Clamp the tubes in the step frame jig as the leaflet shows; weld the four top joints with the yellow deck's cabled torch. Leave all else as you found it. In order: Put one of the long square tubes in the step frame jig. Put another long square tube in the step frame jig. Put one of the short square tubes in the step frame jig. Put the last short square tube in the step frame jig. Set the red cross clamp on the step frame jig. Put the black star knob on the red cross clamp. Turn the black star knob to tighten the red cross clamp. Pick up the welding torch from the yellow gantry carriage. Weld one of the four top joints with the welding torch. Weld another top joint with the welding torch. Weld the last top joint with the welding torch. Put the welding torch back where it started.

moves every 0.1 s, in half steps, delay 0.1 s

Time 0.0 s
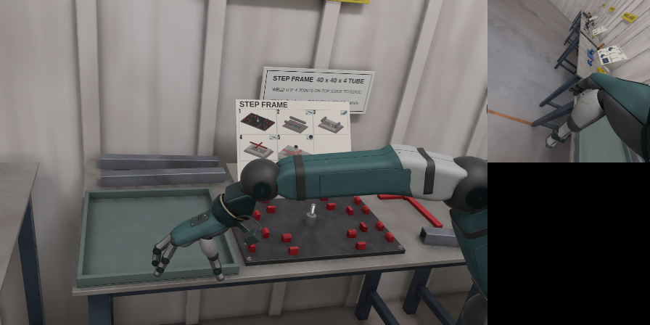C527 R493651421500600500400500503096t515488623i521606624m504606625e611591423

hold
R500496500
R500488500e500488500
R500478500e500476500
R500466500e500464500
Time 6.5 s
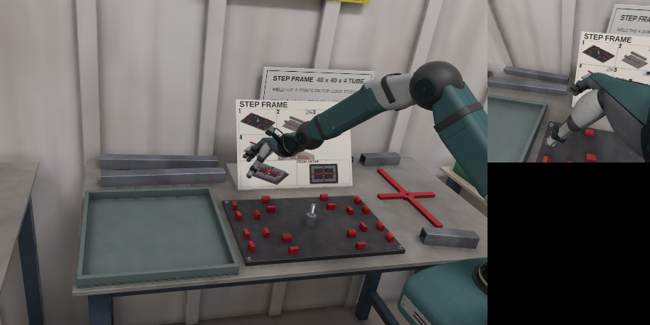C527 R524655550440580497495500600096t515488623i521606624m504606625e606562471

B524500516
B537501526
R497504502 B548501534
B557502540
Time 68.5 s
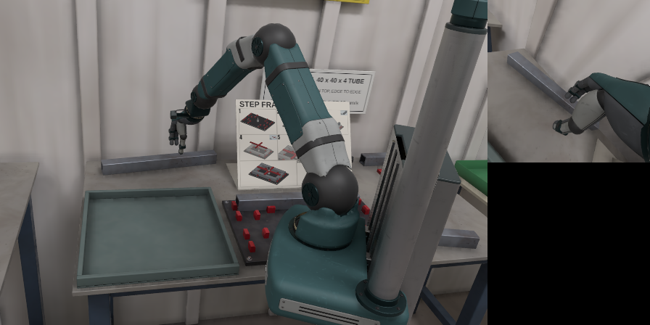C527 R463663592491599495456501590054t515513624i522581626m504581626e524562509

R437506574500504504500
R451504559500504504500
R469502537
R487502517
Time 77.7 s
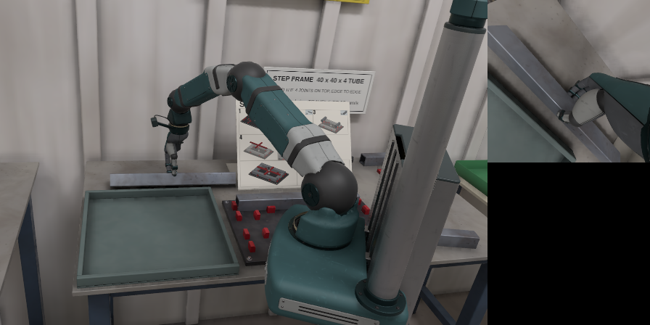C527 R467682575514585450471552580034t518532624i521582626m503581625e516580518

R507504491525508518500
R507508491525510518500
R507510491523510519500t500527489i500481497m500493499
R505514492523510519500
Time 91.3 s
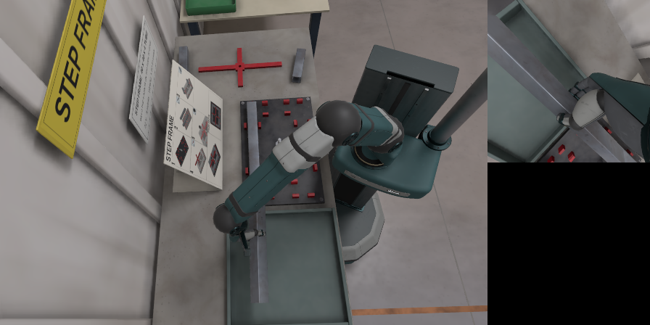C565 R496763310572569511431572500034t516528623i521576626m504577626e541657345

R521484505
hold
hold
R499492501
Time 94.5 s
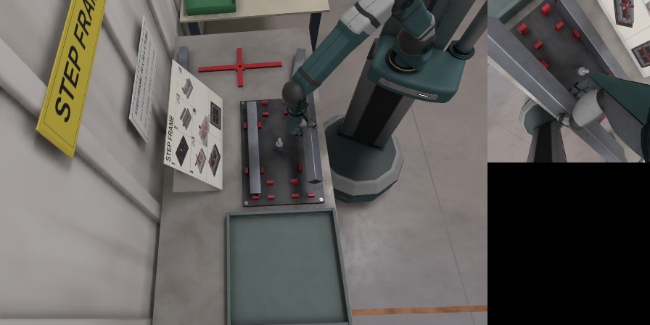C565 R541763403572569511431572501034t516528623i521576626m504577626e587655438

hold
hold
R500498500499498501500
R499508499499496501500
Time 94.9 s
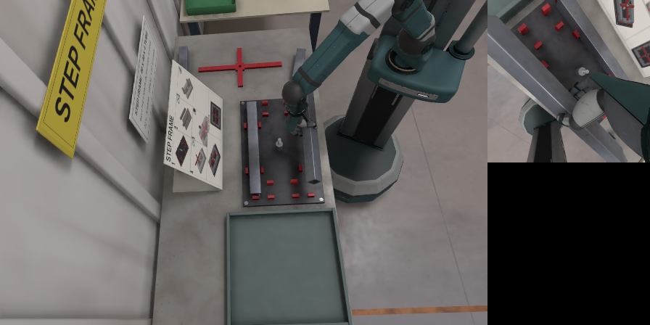C565 R542764403572569511431572500034t516528623i521576626m504577626e587655438

R497522497497496503500
R497532497497498506500
R499540499496500507500
R500542500496500510500
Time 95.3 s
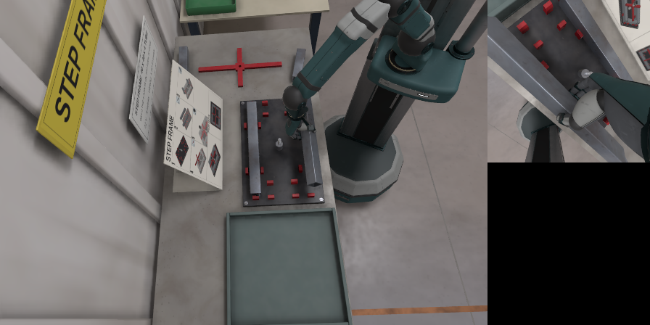C565 R541773403569572510428570498034t516528623i521576626m504577626e584657436

R500540500494500511500
R500536500494500511500
R499530501496500510500
R499524501496500510500
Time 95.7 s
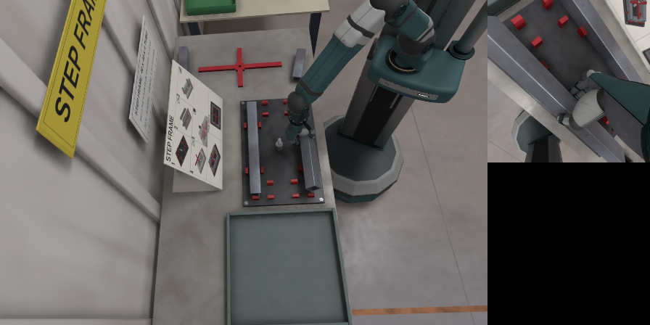C565 R541781403565576508424565495034t516528623i521576626m504577626e582659435

R499516501494502511500
R499512501494502511500
R499506501496500510500
R497504503494500511500
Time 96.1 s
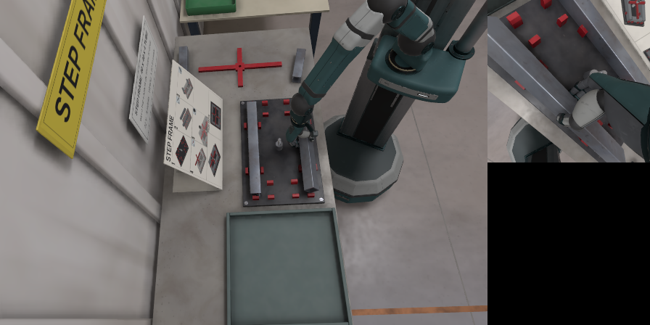C565 R541786403559581504419559493034t516527624i521575626m504575626e582659435

R499504501490502518500
R499500501487502524500
R503494503485502528500
R504496504484504529500
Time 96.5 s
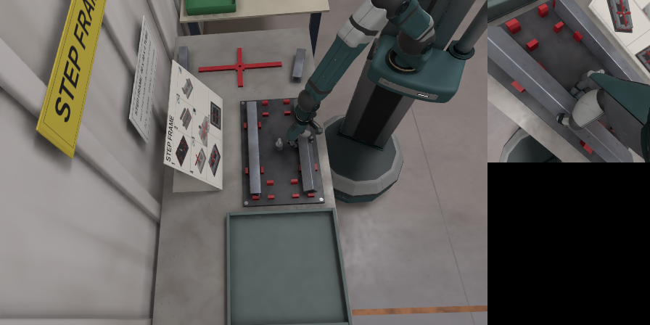C565 R540788403547588496412546490034t517527624i521576626m503575626e585656437

R506496503482506528500
R508498503482506528500
R510500502482506528500
R511500503480506528500t499526491i500477494m501489497
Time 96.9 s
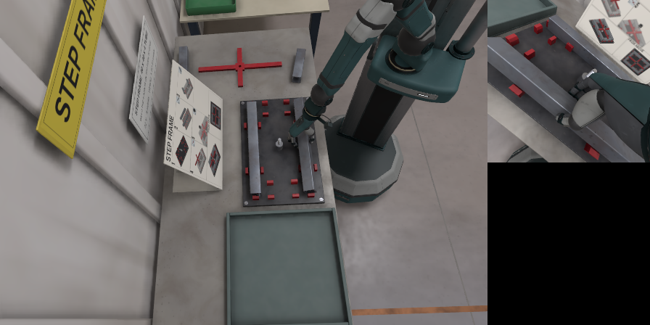C565 R540788403528594483404526489034t517526624i521576626m503574626e588653439

R513504505480508528500
R513508505478510526500
R514510503478510524500
R513510505481508521500
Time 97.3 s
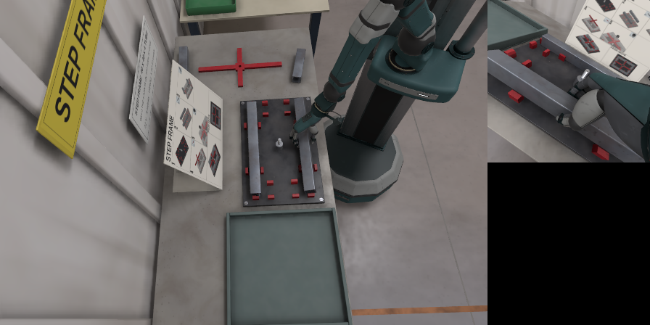C565 R540788403509594467400507493034t517527623i521576626m504575626e588654439

R511510503490504512500
hold
R507506502499500501500
hold
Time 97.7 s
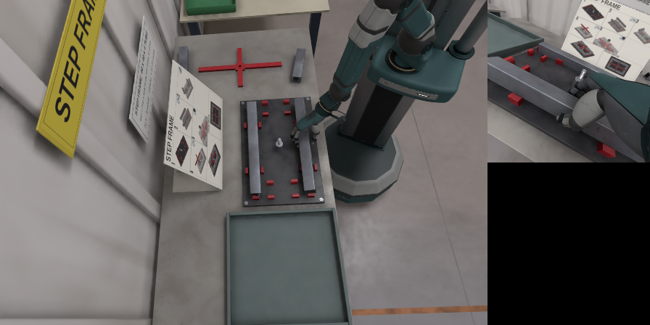C565 R541788403503593462400501495034t516527623i521577626m504576626e586655438

hold
R507502502
R507498502
R507496502t499524492i499475493
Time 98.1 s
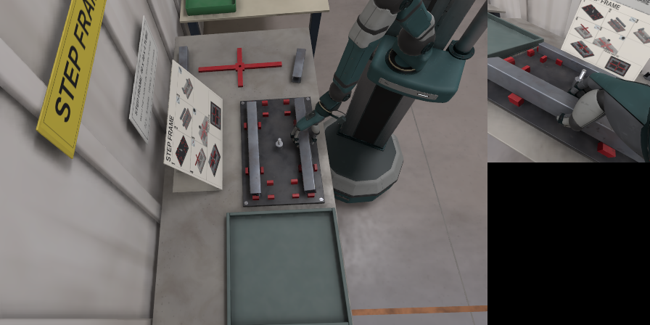C565 R541788403503593462400502495034t516527623i521577626m504576626e587655438

R507492502
R508488503
R510486502
Rt503526491i500478495
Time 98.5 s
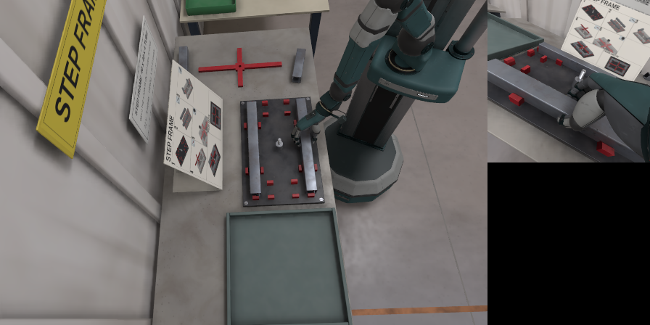C565 R541788403503593462400501495034t513526624i520575626m504576626e587654439

hold
R507496499
R507500499
R506504500
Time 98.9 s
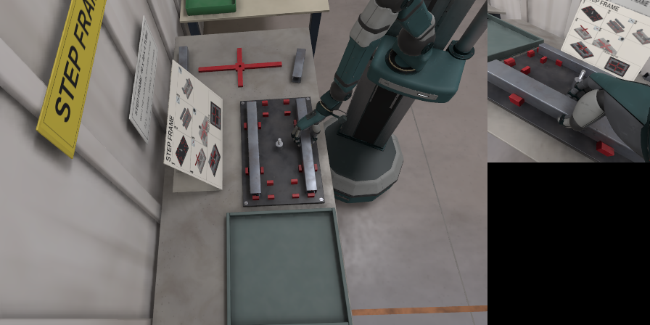C565 R541788403503592462400501495034t513526624i521575626m504576626e587655439

R506508500t504526491i500477494
R506512500
R506516500
R506518500
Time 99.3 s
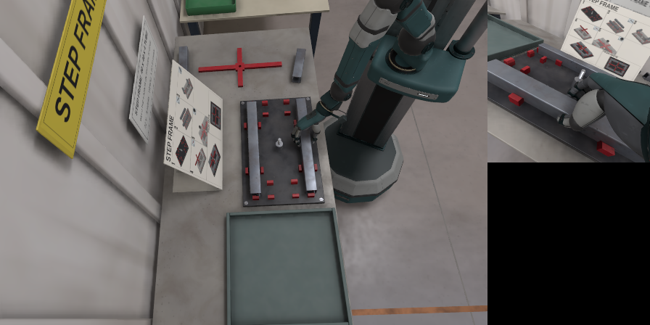C565 R541788404502592462400500495034t514526624i522575626m504575626e586655438

R507520499
hold
hold
hold
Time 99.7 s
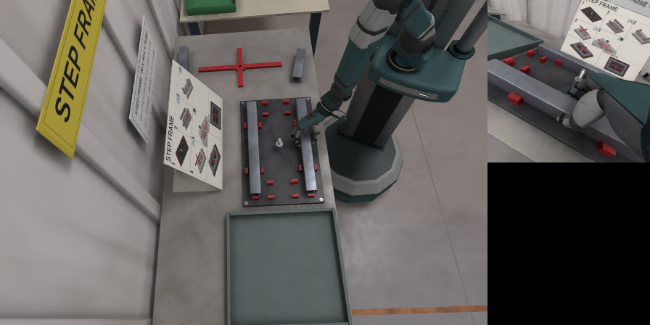C565 R541789404501592461400499495034t515526624i522575626m505575626e586656438

R504512499501500499500t501513497i499489498m500494499
R503498500500500500500t499500500i500499500m500499500
R504476502t500498500i500502500m500502500
R504454502t500497500i500504500m500504500
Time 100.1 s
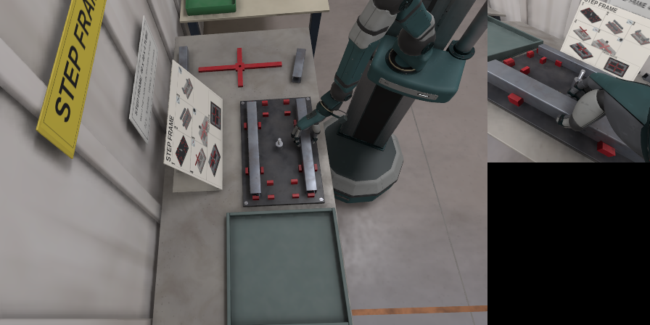C565 R541787404501592461400499496038t514524624i522576626m504576626e587654439

R504430502t501489500i500508500m500509500
R500416503i500505499m500507499
R490414512504500502500i500501499m500501499
R475422529507500504500
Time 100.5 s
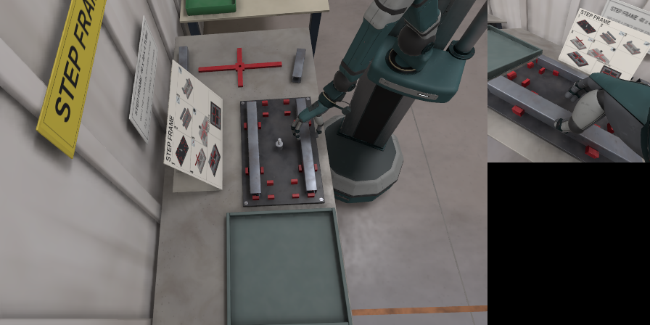C565 R540769406500593463400498496054t515513624i522582625m504583625e602644448

R455442551511502506500i499499500
R439466569517504509500
R432486582518502510500
R427496586521502510500
